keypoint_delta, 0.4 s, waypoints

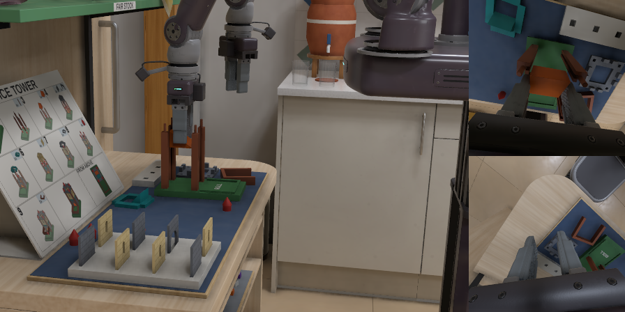R 12 259 1717, -1 100 0, 63 1 -78, 32. L -104 330 1475, 0 100 0, 14 0 99, 48. Base. Camera 467, 1 25 97, 100 -2 0

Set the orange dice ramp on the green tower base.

R500500500 L501552500496499483501499518 B500500500
